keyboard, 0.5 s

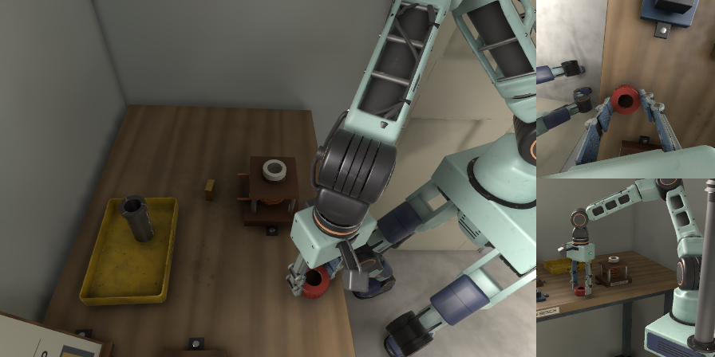R 112 533 241, 0 100 0, -89 0 -45, 55. Camera 561, 5 76 65, 100 -6 0

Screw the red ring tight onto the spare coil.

> a2 r91 w4 q10 x6
